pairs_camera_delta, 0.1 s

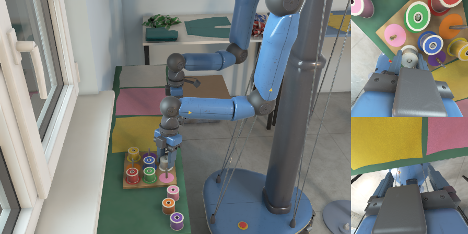R 3 -34 1619, 0 83 55, -7 -55 83, 94. L -36 163 1374, -9 89 46, -75 -36 56, 40. Base. Camera 1682, 0 -83 -55

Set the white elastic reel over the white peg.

R: position x=+0 y=+0 z=+0 | L: position x=+0 y=+0 z=+0 rotation rx=-0.1 ry=+0.0 rz=+0.1 grip=+15 | base forward=+0 left=+0 turn_left=+0.0
